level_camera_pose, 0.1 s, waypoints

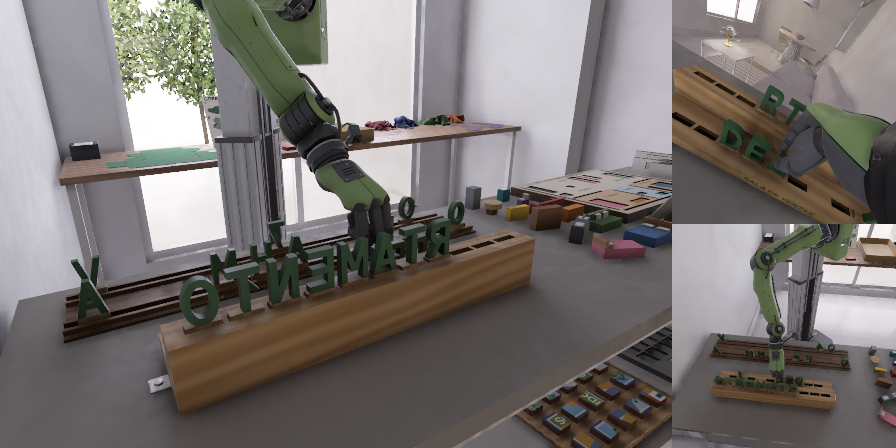R 51 237 582, 16 99 -1, 52 -9 -85, 2, tips 15 35 124, 16 60 125, 6 44 72, -10 40 64. Base. Camera 321, -1 32 95, 100 3 0
R513559396516599499552491415002t500500500i500500500m500500500r500500500 B500500500

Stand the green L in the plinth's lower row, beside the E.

R513559396515599498551490415010t500494500i499506500m500500501
